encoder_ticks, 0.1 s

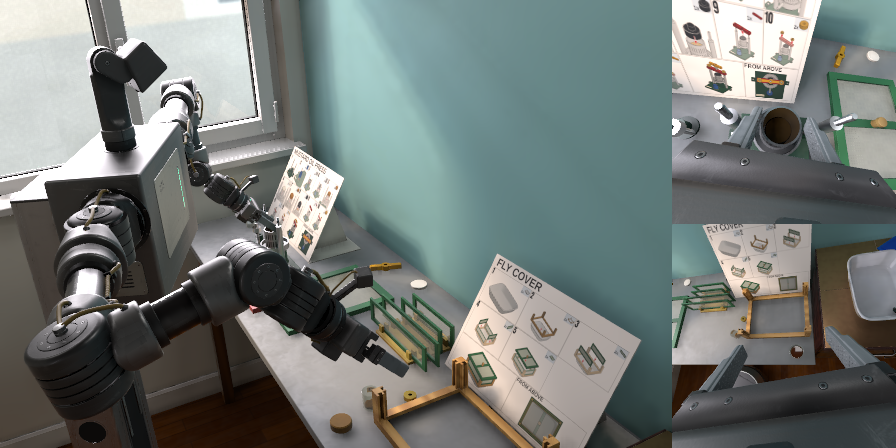R joints 89 80 -76 116 -60 4 -86, 524 -414 383, 55 38 -74, 57 -82 0, 110. L joints 29 103 -115 115 42 -18 -91, 251 644 150, 68 20 -71, 29 -96 0, 60. Torso joints 854. Base. Camera 498 -1289 1002, -2 91 -41, 100 -1 -7
3060,2961,1186,3368,1366,2094,1072,110,2375,3215,741,3357,2528,1838,1010,60,854,0,0,2048

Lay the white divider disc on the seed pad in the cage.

3060,2963,1186,3369,1367,2095,1071,110,2366,3246,732,3391,2545,1847,992,73,854,0,0,2048
